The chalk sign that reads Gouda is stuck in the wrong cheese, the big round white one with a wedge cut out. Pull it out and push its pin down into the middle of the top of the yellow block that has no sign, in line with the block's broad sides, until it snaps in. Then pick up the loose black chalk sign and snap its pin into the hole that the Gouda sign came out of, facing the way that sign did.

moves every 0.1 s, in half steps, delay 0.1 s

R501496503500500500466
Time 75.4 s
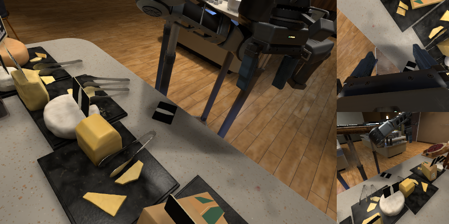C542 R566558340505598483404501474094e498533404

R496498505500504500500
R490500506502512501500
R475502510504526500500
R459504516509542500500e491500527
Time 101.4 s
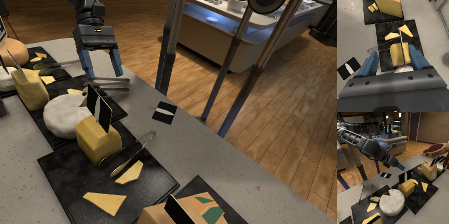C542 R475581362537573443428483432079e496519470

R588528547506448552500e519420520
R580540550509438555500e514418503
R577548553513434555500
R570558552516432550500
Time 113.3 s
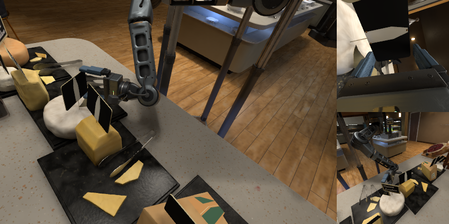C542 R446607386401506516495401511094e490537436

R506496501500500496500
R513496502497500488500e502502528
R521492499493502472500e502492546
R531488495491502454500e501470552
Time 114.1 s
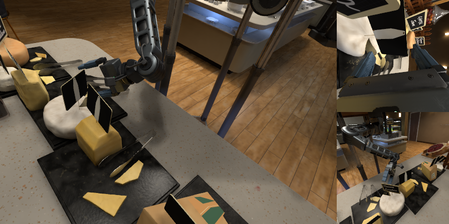C542 R452603382417553515450416519094e490528450

R482468469474490434500
R480476468466486437500
R477480469461486443500
R479486474458486453500
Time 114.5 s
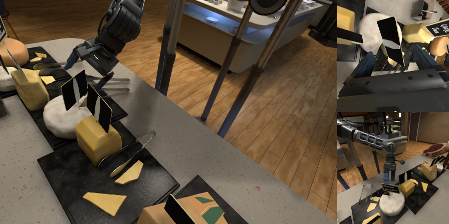C542 R449598376445583500419447525094e493517460

R482496482460488467500
R486504489464490482495e509456518
R489506495474494494500e504424500
R492500503484498501495e505450503
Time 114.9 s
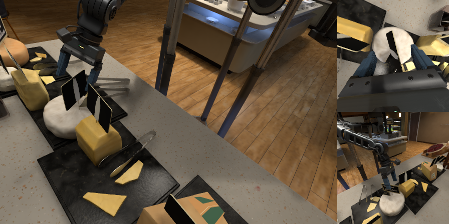C542 R445597371469590470407477528085e495518468

R501504503490498502500
R501500503495498502495
hold
R501496503500500500495
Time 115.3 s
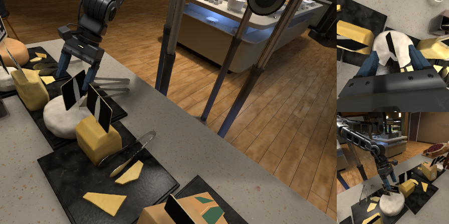C542 R444598371469588464406478528075e496512469

hold
R501496503500502500495
hold
R504496502500500500495
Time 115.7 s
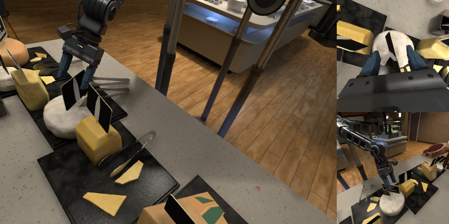C542 R444598371469588465407479529065e496512469

R504496502
R501496503500500500462
R498502499
R495510496
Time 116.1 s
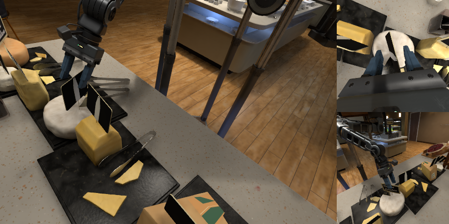C542 R444598371469588465407479529047e496512469

R493518492
R494518490
R495512493499504502500
R497504501499512502500
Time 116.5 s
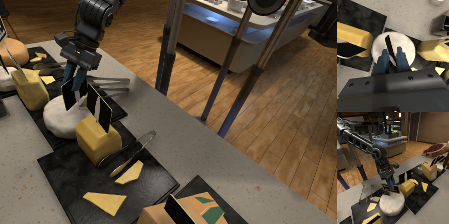C542 R443602369469588465407479529022e495515467

R497498505500522500500
R499496506500532496500
R499496506495544491500
R500496509490554484500
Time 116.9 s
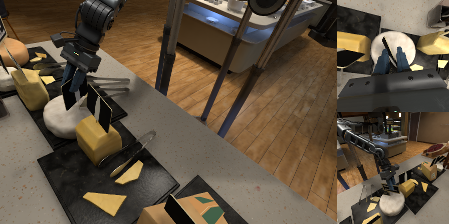C542 R442602369465588469412480542022e494516465

R499496511485560481500
R499496511482560482500e501512503
R501496512483562485500e499514502
R501496512485568490500e498518499
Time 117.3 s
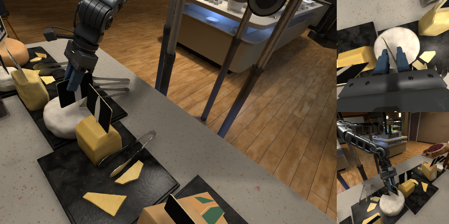C542 R441603371465590476439497579022e494519464

R500496513488572497500e495514488
R505500513496574500492e492512476
R505494512499574502500e487504463
R507494512500574500500
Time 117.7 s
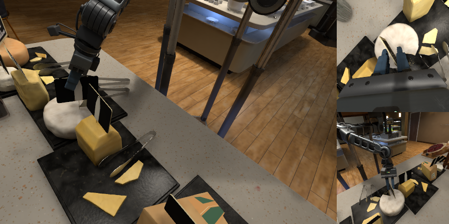C542 R441603373458590490487505599022e493522462

R507496512500574500500
R510498512500574500500
R509496509500566500500
R509494509500556500500
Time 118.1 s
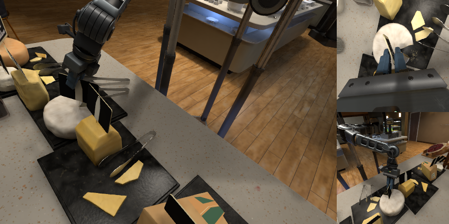C542 R442603375458590510533505594014e491524453

R508496506502540501500
R505496504502524501486
R503496504500514500500
R503496504
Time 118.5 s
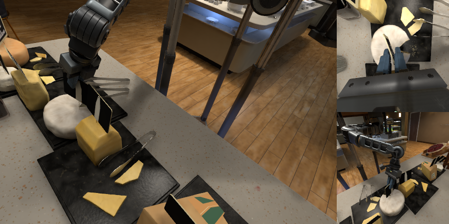C542 R443602376464590523561505579014e490526447

hold
hold
hold
hold
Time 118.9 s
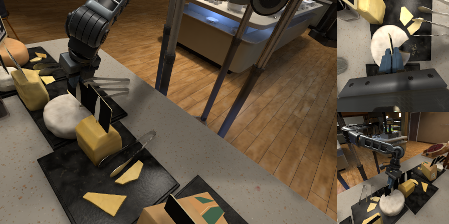C542 R443603376464590523562505578007e490527446

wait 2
R504498502
R504502502
R501504503
R501496503
hold
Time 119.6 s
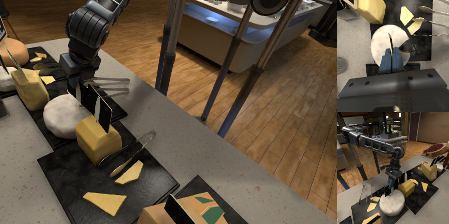C542 R443603376464590523562505578007e490527446

hold
hold
hold
hold
R503496504
hold
hold
R503498504500500500515
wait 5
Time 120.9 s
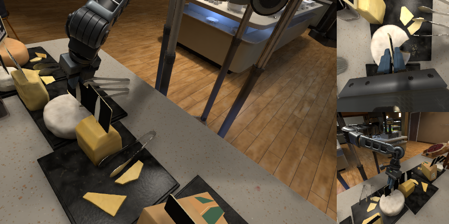C542 R443603376464590523562505578015e490527446

hold
hold
R504490502500500500540
R509478500500500500540
R517460493499500502540
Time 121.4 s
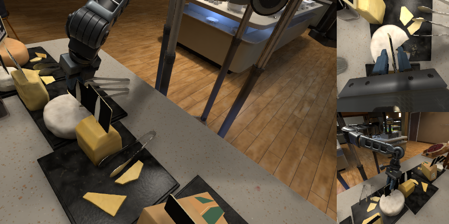C542 R443603376464590523562505578026e490527446

R525438485499500502540
R535420488500500500540
R546412498500500500537e503448512
R557414515500500500500e507446528
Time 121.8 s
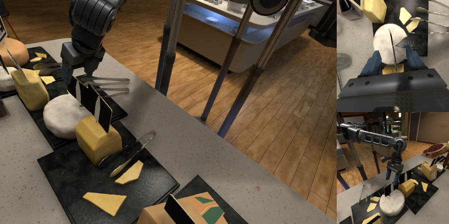C542 R447594374463590523562505578062e490521447

R563424535e511450541
R566436548
R562448555
R552462548
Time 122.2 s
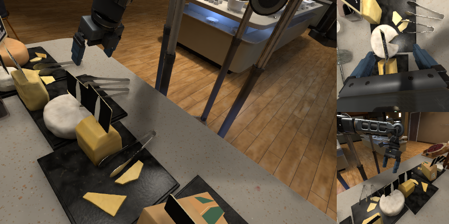C542 R460576379463590523562506578094e492511455

R536476535
R519486520
R508492511
hold
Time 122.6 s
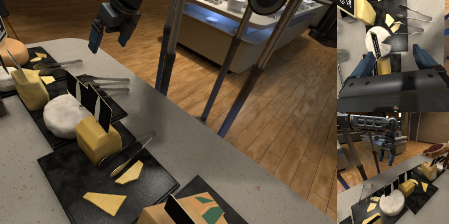C542 R468571386463590523562506578094e494507462

hold
hold
hold
hold
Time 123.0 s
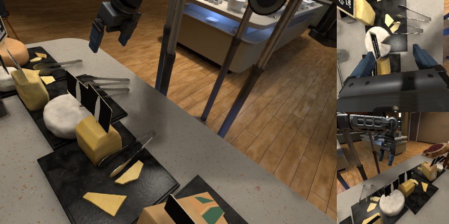C542 R468571386464590523562505578094e495507463

hold
hold
hold
hold
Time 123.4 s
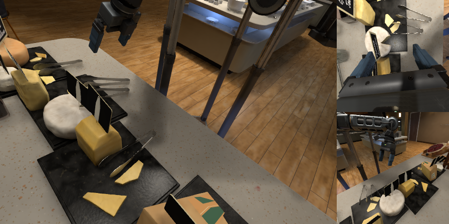C542 R468571386464590523562505578094e495507463

done
